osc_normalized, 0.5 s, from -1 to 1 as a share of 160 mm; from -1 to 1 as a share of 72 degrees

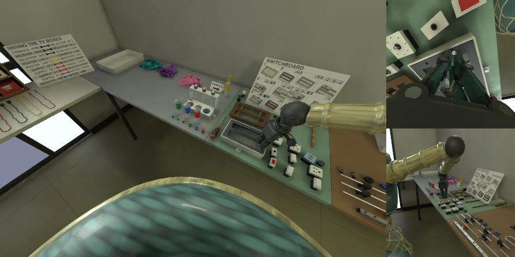R 569 -195 57, 11 8 -99, -57 82 0, 8. Base. Camera 123 24 602, 60 20 -77, 31 -95 0

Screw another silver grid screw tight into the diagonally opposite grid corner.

[-0.002, -0.002, 0.001, 0.000, 0.001, 0.006, 0.60, 0.000, 0.000, 0.000]
